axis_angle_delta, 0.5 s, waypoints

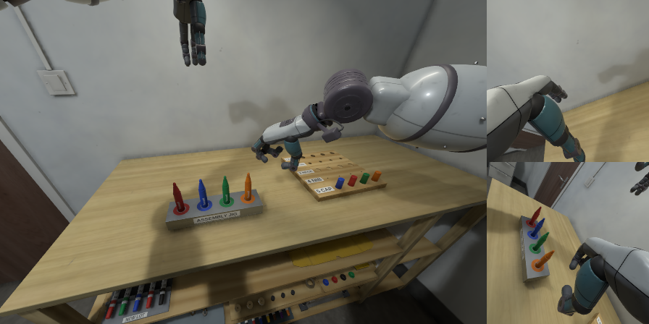R 606 -302 995, 16 -8 -98, 80 60 8, 25, tips 24 27 133, 25 90 135, 9 55 93. L 819 -144 1276, 0 0 -100, -100 0 0, 119, tips 22 14 152, 30 -130 154, 6 -130 154. Base. Camera 257 -37 1262, 78 -35 -52, -41 -91 0

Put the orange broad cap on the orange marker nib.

right position: -3.5 -19.0 -2.4; rotation: 0.41 0.91 -0.06 6.3; gripper: 2.6; thumb: 0.0 0.0 0.0; index: 0.0 0.0 0.0; middle: 0.0 0.0 0.0
left position: 0.0 0.0 0.0; rotation: 0.80 0.61 -0.01 0.1
base: 0.0 0.0 0.0
